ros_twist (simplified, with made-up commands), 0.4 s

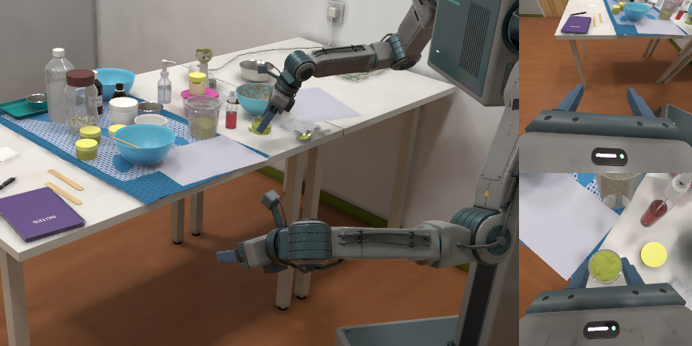R 456 -482 66, 44 -14 -89, -31 -95 0, 57. L 682 278 125, 37 -77 -52, -91 -41 -3, 80. Camera 969 1436 873, -23 -87 -44, -97 23 6

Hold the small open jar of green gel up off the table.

right_twist: {linear: {x: 0.150, y: 0.170, z: 0.030}, angular: {x: 0.00, y: 0.02, z: 0.30}}
right_gripper: {position: 0.047}
left_twist: {linear: {x: 0.021, y: -0.236, z: -0.036}, angular: {x: -0.39, y: -0.11, z: -0.21}}
left_gripper: {position: 0.080}
